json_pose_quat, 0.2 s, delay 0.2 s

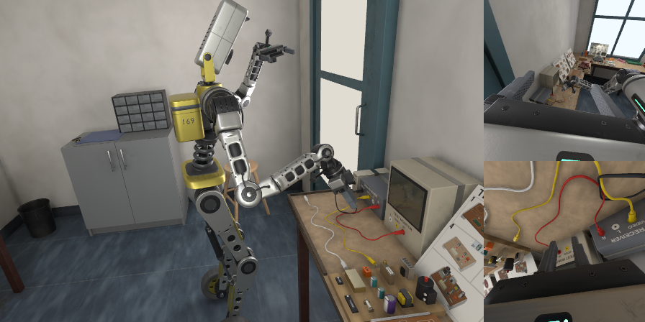R 426 -428 110, 41 -30 -86, 60 80 1, 28. L 390 101 588, 10 -99 -12, -98 -8 -16, 110. Base. Camera -144 -1227 666, 21 90 -37, 96 -26 -9
{"right": {"position": [0.426, -0.428, 0.110], "rotation": [0.253, 0.304, 0.915, -0.081], "gripper": 0.028}, "left": {"position": [0.390, 0.101, 0.588], "rotation": [0.401, 0.515, -0.545, 0.526], "gripper": 0.110}, "base": [0.000, 0.000, 0.000]}

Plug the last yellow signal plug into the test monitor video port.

{"right": {"position": [0.392, -0.519, 0.092], "rotation": [0.240, 0.444, 0.855, -0.123]}, "left": {"position": [0.390, 0.101, 0.587]}}
